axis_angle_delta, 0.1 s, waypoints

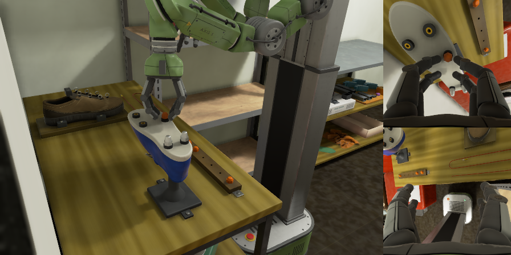R 344 -164 268, 37 32 -87, 0 -94 -34, 126, tips 18 -74 147, 18 74 147, -18 74 147, -18 -74 147. L 588 217 201, 9 15 -98, -87 49 -1, 23, tips 19 20 147, 18 -19 147, -18 -20 146, -18 20 147. Base. Camera 872 878 538, -43 -77 -47, -88 47 2

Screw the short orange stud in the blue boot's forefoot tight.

right position: 0.1 0.1 0.0
left position: -0.5 0.2 -0.1; rotation: 0.01 0.01 1.00 16.7; gripper: 2.2; thumb: 0.0 -0.1 0.0; index: 0.0 0.0 0.0; middle: 0.0 0.0 0.0; ring: 0.0 0.0 -0.1
base: 0.0 0.0 -0.1
